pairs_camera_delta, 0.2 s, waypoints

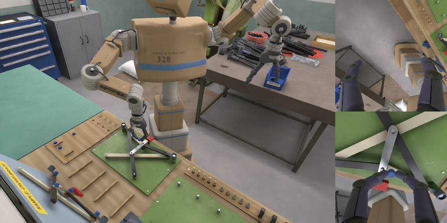R -155 147 1154, -3 79 62, -92 -26 30, 14, tips 0 -15 146, 0 16 146. L 425 -138 940, -3 79 61, -97 12 -20, 126, tips 0 75 146, 0 -74 147. Base. Camera 900, 3 -79 -61

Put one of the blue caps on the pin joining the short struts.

R: position x=+20 y=+4 z=-7 rotation rx=-0.2 ry=+0.1 rz=-0.2 grip=-14 thumb thumb_x=+0 thumb_y=+3 thumb_z=-1 index index_x=+0 index_y=-5 index_z=-1 | L: position x=+0 y=+0 z=+0 rotation rx=+0.0 ry=+0.0 rz=+0.1 | base forward=+0 left=+0 turn_left=+0.0
